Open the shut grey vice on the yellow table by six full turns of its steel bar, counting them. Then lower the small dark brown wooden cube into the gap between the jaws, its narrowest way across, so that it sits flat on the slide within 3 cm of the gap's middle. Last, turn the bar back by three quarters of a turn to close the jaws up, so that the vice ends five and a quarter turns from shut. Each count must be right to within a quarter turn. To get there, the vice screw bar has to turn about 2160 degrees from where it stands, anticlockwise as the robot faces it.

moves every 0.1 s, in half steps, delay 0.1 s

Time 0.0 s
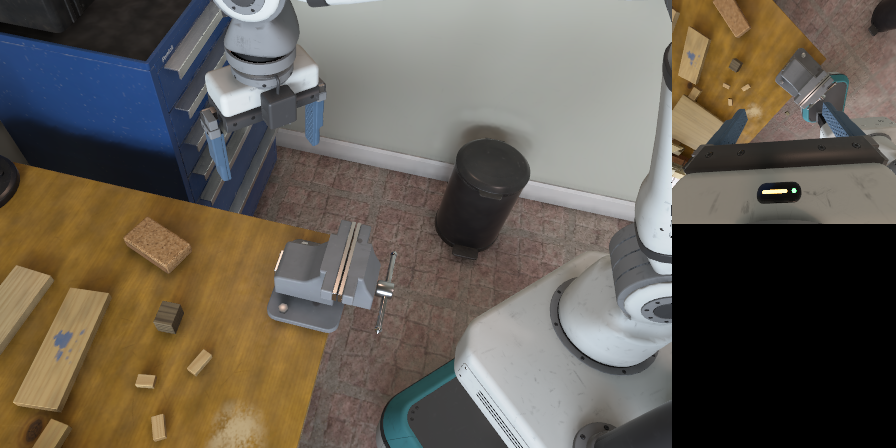C554 R485616358501600500585499552110e575542340

hold
R500496500
R500484500e500484500
R500468500e500466500
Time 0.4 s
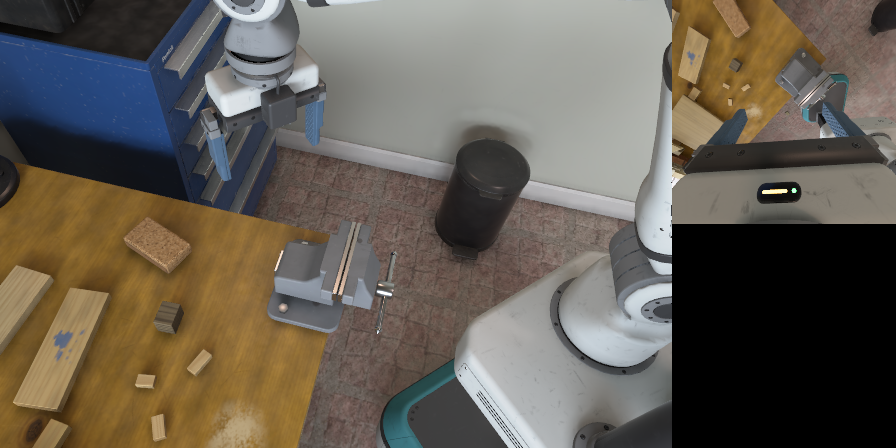C554 R485616358501600500585499552110e575542340

R500452500e500454500
R500444500e502454501
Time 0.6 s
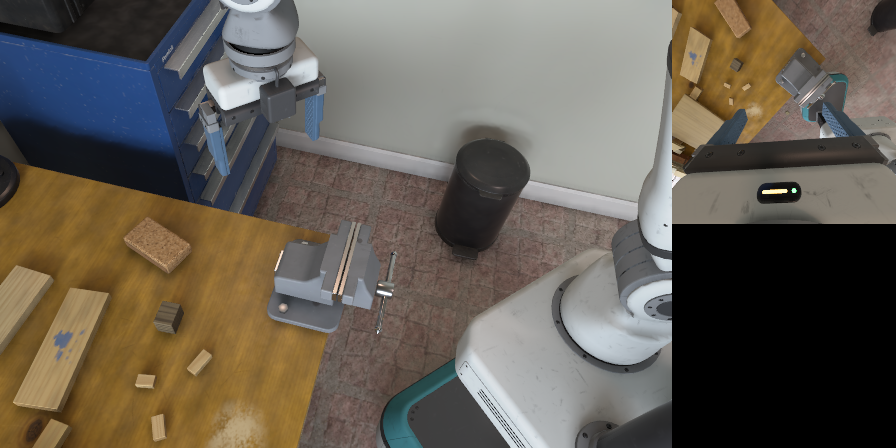C554 R485613358501600500585499552110e575539340

R500446500e502456501
R500454500e500456500
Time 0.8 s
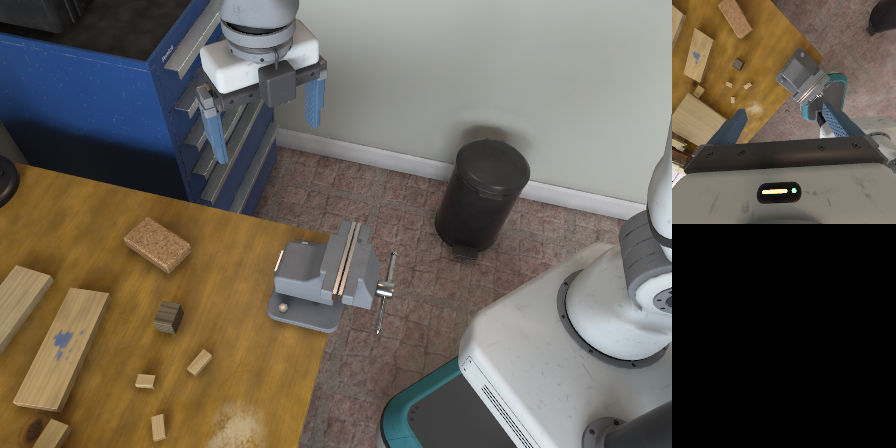C554 R485607358501600500585499552110e575534340

R500456500e500456500
R500456500e500456500
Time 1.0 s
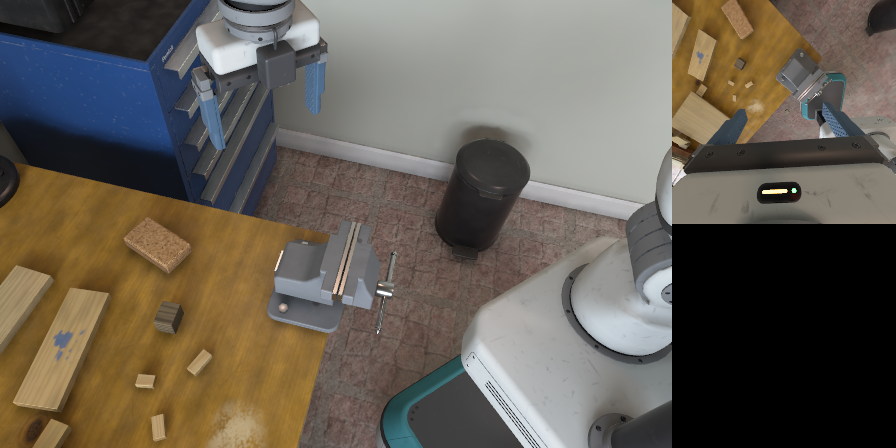C554 R485602358501600500585499552110e575530340

R500458500e500456500
R502458501e500456500
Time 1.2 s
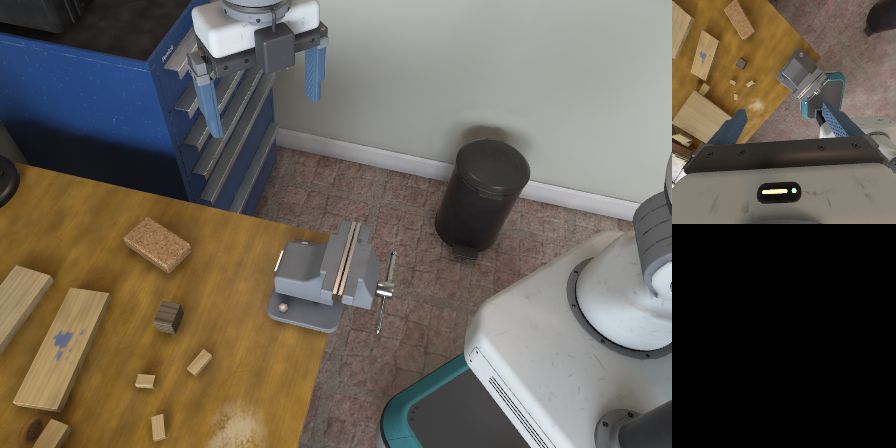C554 R485598358501600500585499552110e575525340

R500460500e500456500
R500470500e498458499
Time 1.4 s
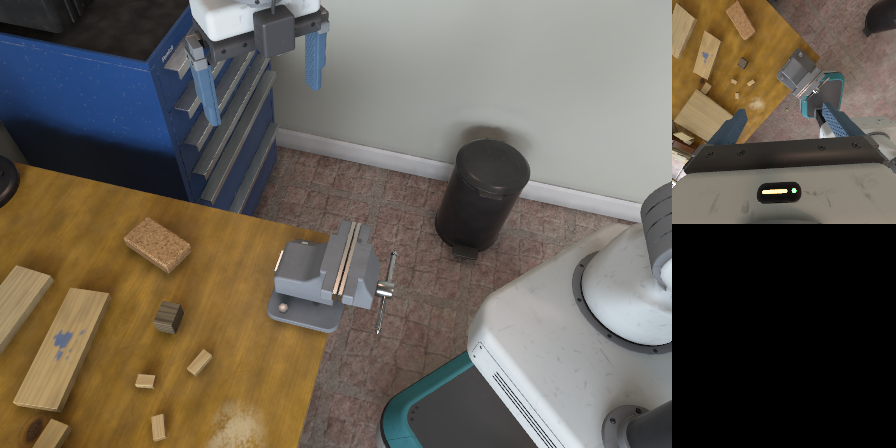C554 R485593358501600500585499552110e575521340

R500484500e498474499
R500496500
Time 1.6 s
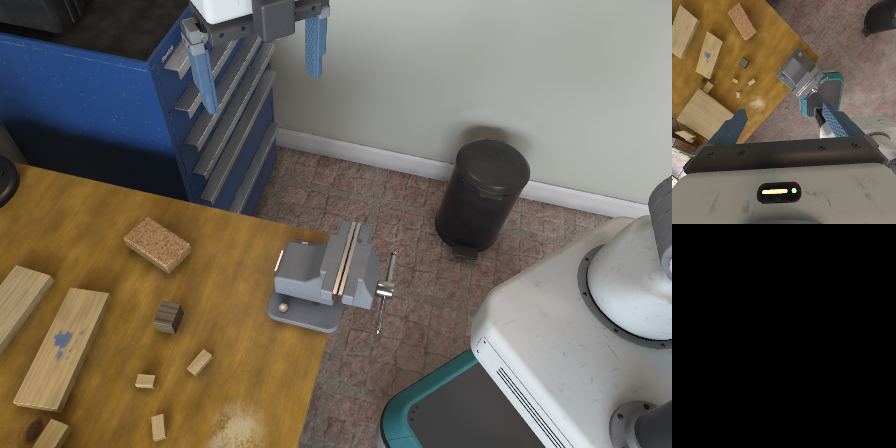C554 R485590358501600500585499552110e575516340

hold
hold
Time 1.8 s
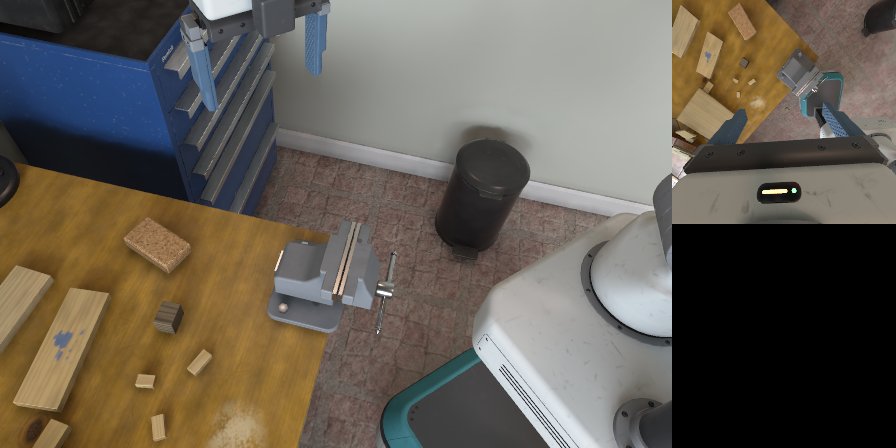C554 R485589358501600500585499552110e575515340

hold
R503510503501498503460
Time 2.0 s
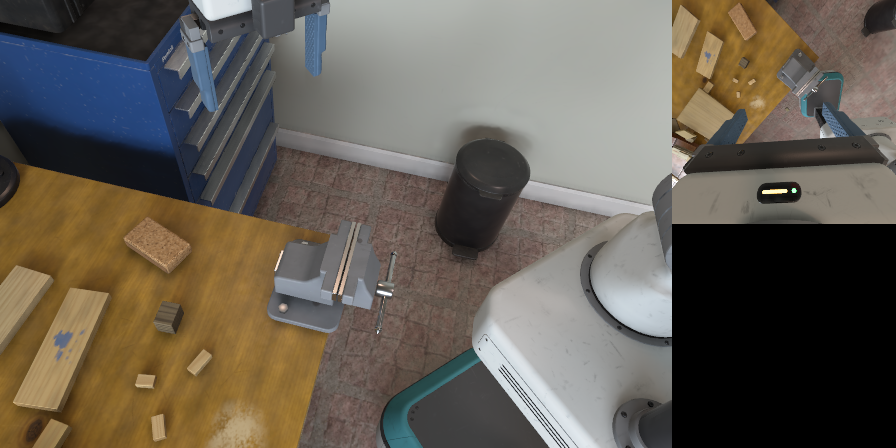C554 R485589358501600500585499552110e575515340

R507528511504494506460
R513554524509490510460
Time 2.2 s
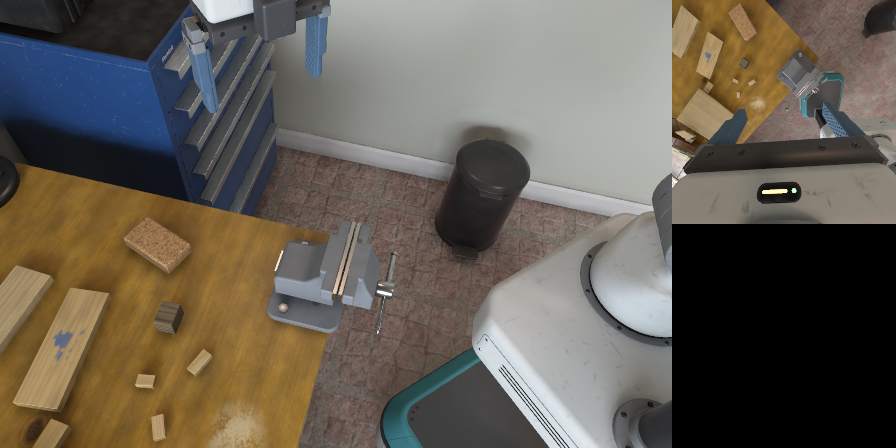C554 R485591359500600501585500553107e575515340

R516576532513486516460
R520594537516482519460
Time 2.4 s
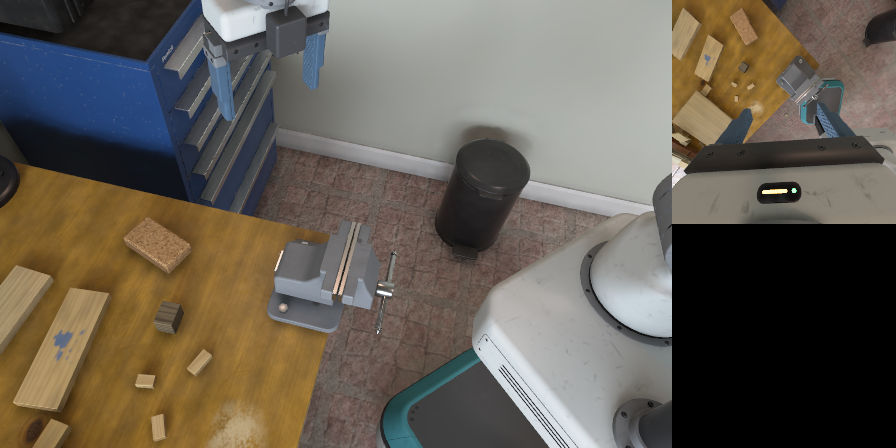C554 R486597361496600504583501556089e577514340

R523600541516480519460
R525602543516478521460
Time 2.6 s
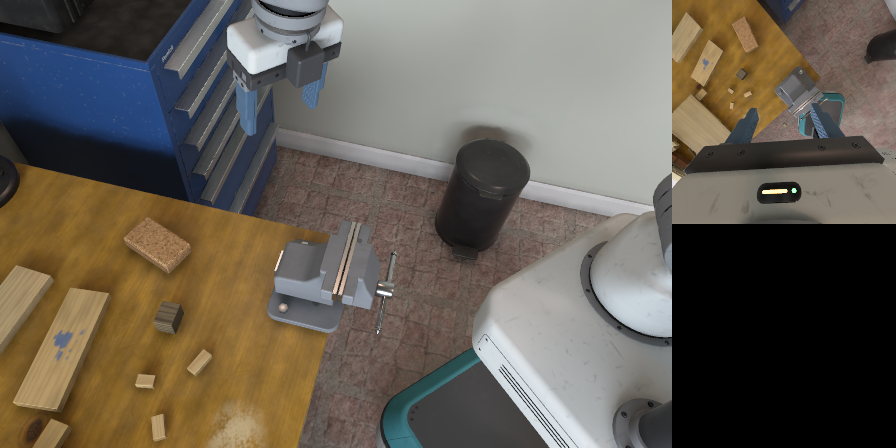C554 R489608365488599509579503562071e580514340

R526604544518478521460
R529604543517478523460
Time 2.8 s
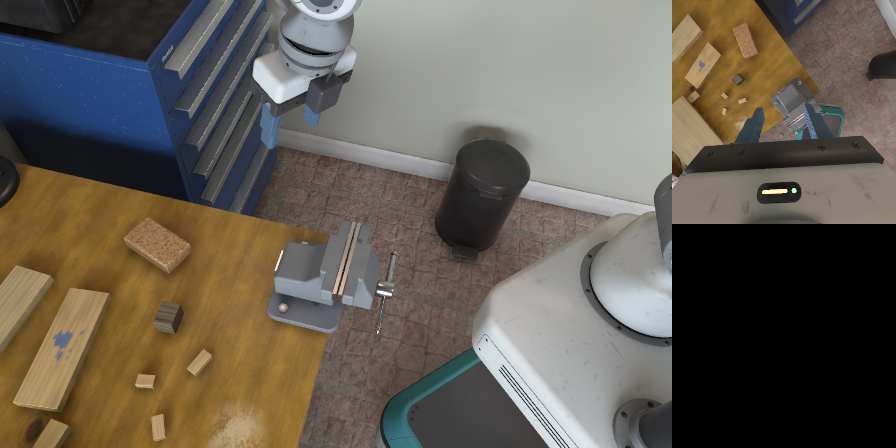C554 R491618370480597513573505568053e581513341

R530602541515478523460
R530600541513476522460
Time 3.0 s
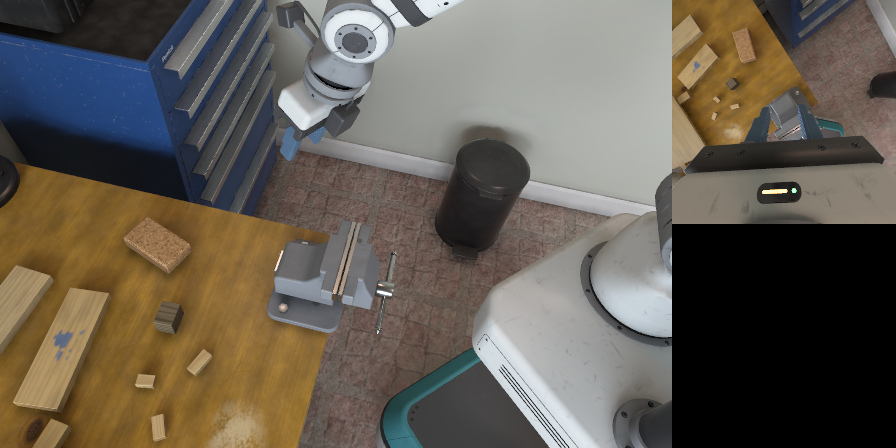C554 R494629374472594517567507574035e581513342

R532598541513476524500
R536598541512476526500
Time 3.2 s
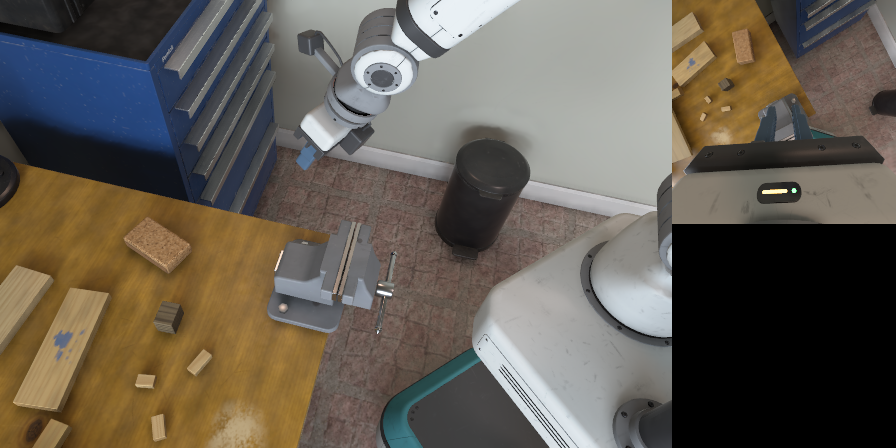C554 R498640378463591518559508580017e578515345

R539596540509474527500
R539594538506472525500
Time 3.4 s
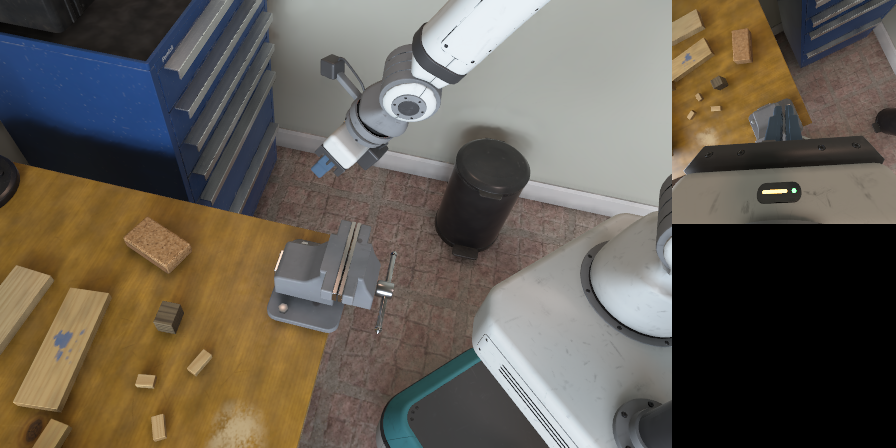C554 R502650382453587518551510585000e574517350

R542592537504472525500
R546590532503472527500
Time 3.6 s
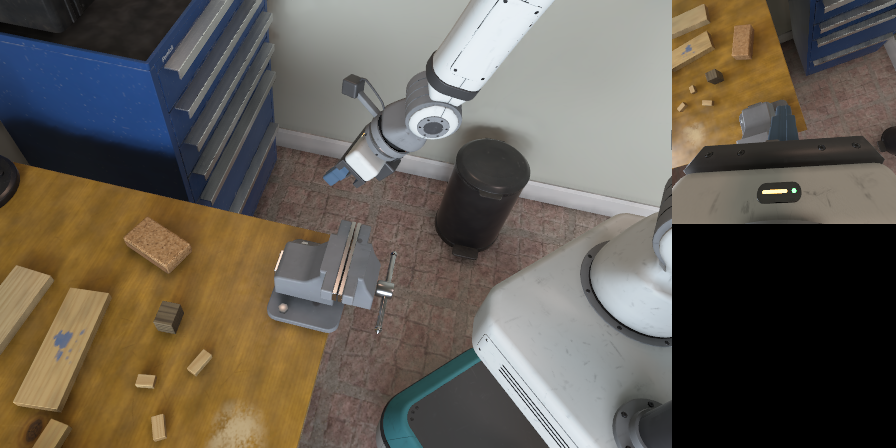C554 R506660386444582514541513590000e568522359

R550586527504472529500
R552582521503472531500
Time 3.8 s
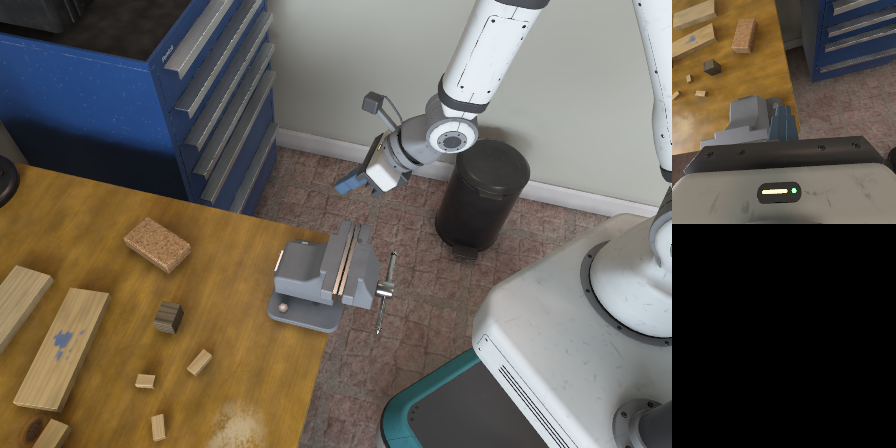C554 R511669389435576508530516594000e562529371

R555578514502474530500
R556576504502476530500
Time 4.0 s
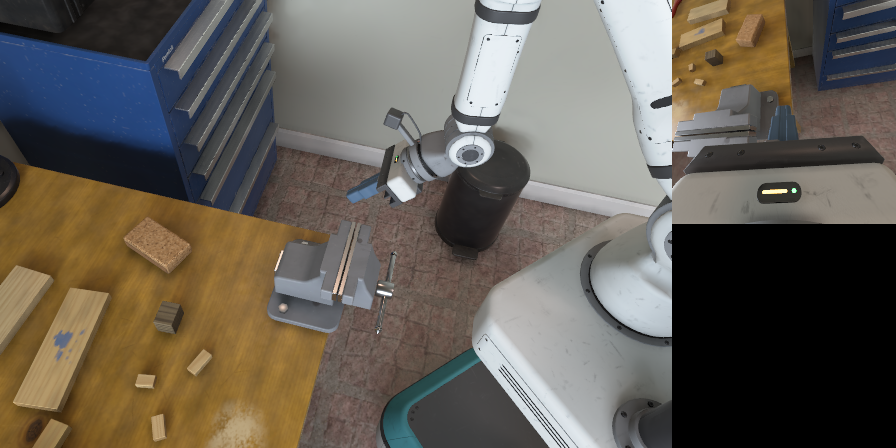C554 R516677390427568502519518597000e560540385

R556574497503476531500
R556574493505478534500
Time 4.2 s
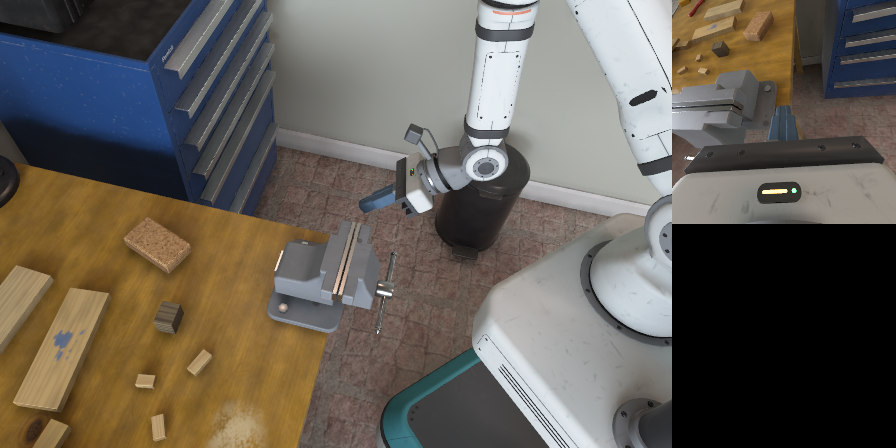C554 R522685390420560496509519598000e561553400

R554572488505478534500
R548568479505480534500
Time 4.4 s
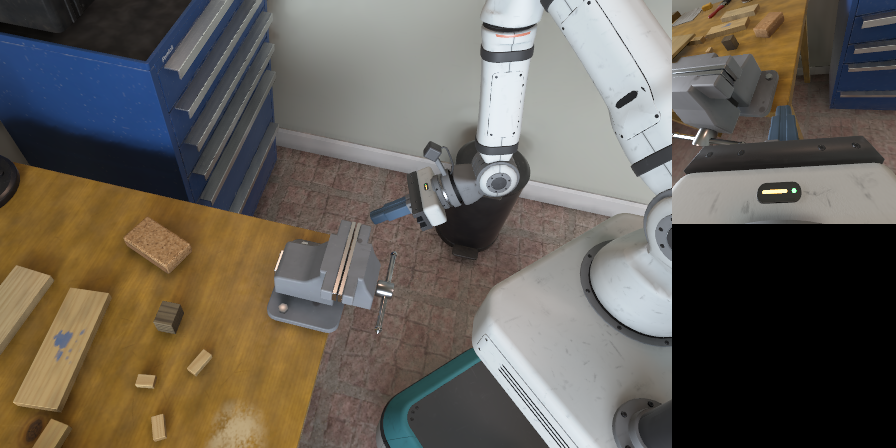C554 R528693389414550490499518598000e566568413

R539564474505480534500
R535556464505482534500
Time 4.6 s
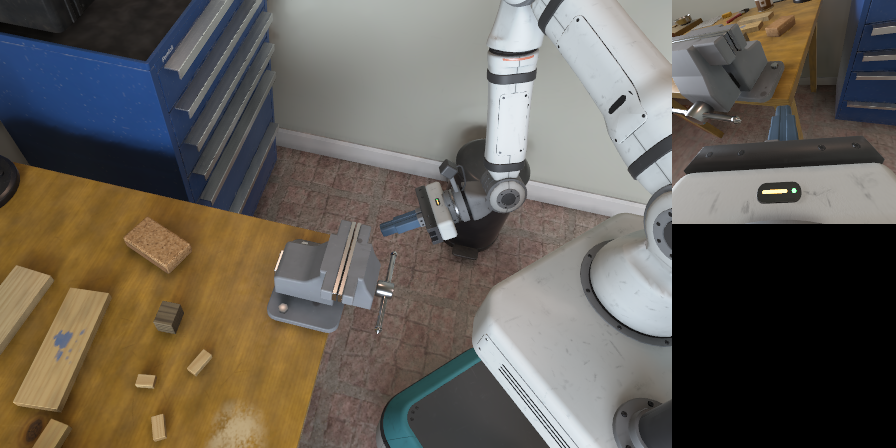C554 R532698388410542486492516598000e573584422

R531546456505482534500
R526532446505482534500
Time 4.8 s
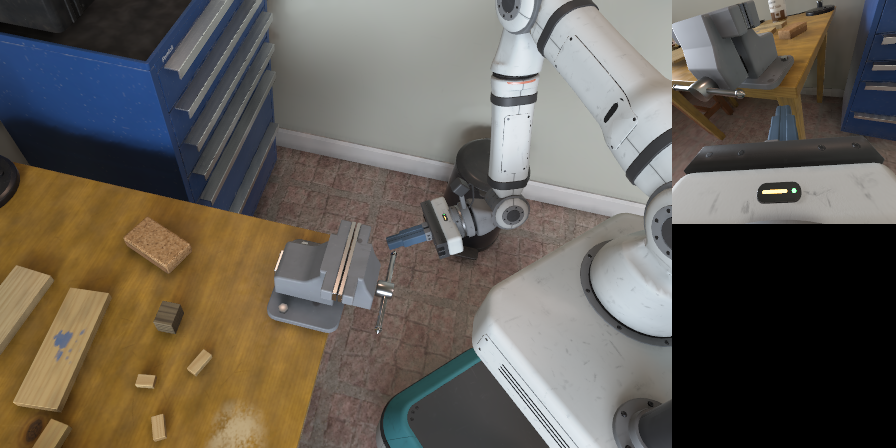C554 R536705383406528479482512598000e579598427

R524518441505482534500
R521506437503482531500
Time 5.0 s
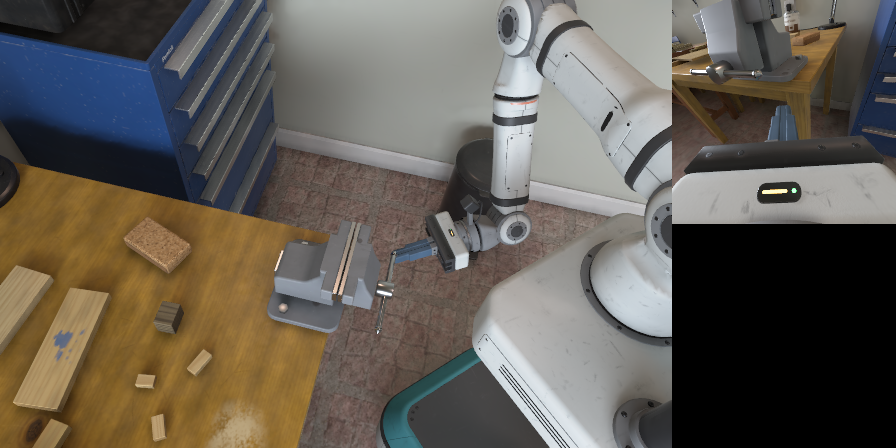C554 R539708377405517473474508596000e583610429

R520498441502484529500
R514496456501488522500
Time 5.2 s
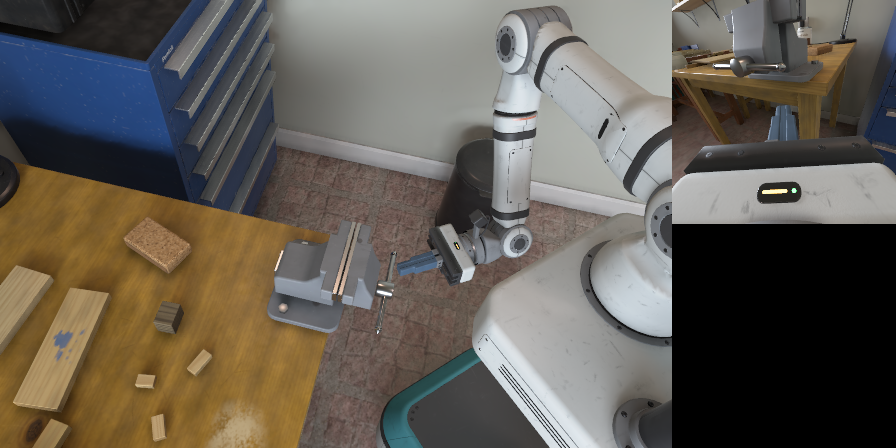C554 R540708373405509469469504595000e585618429

R508496473501492513500
R503498486502496507500
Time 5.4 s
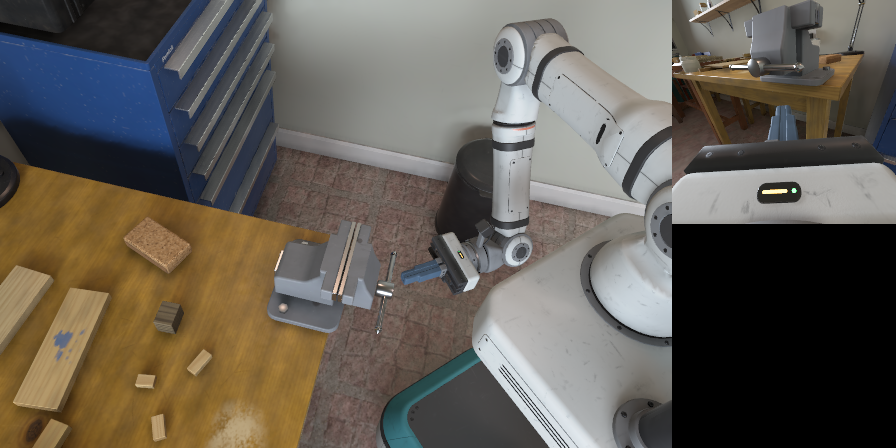C554 R542708367407500464464501593000e586623429

hold
hold
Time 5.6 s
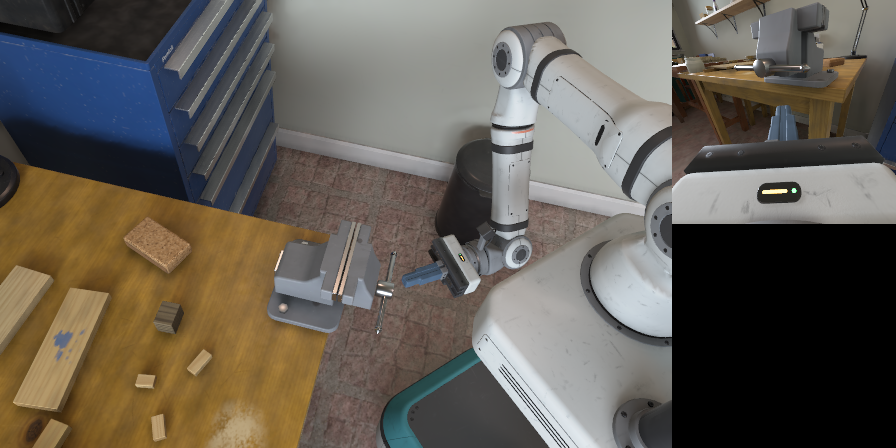C554 R542707366407498463463499593000e585625429

hold
R489498496
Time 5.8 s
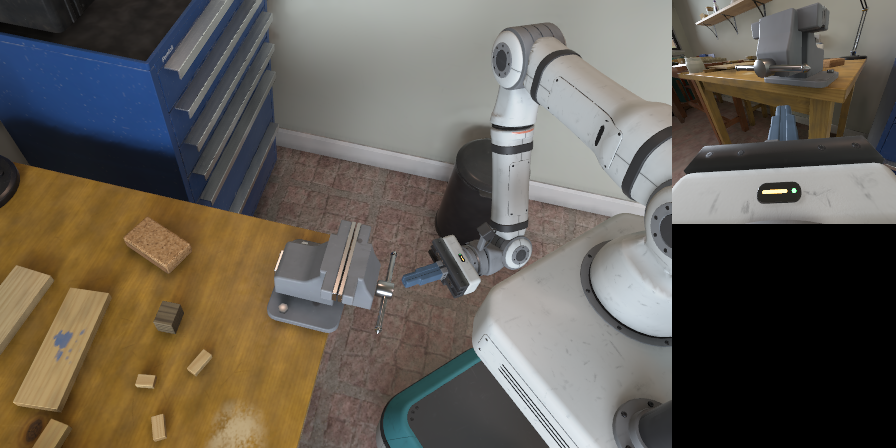C554 R542707366407498463463499593000e585625428

R474492490498498499500
R452480491
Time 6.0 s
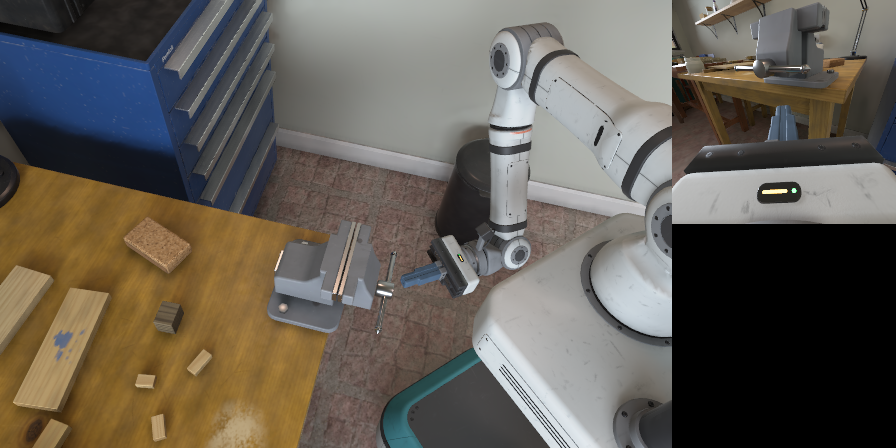C554 R541707365407498463463500593000e584625428

R441464499
R460436515
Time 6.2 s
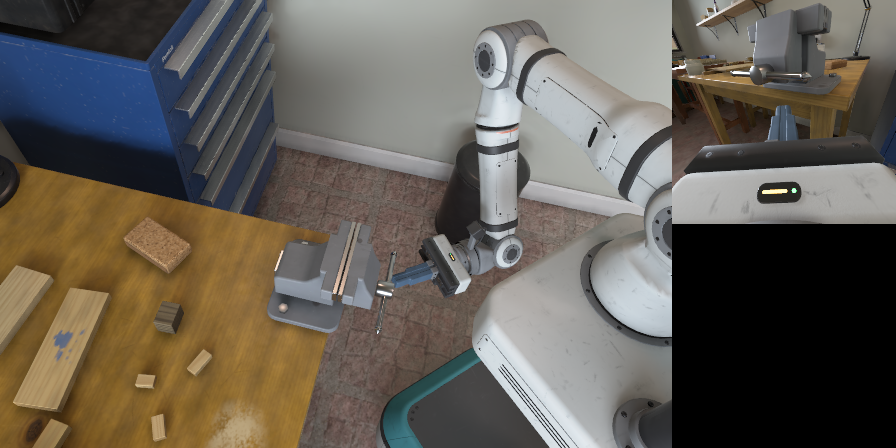C554 R536705365407498462462500593000e577623426

R487410523
R502396505
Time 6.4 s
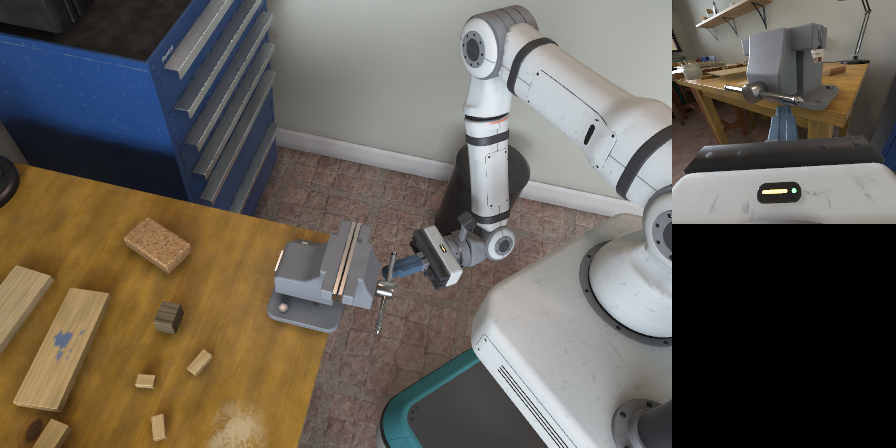C554 R532698367407499462462500593000e570616424

R496392475
R489412438
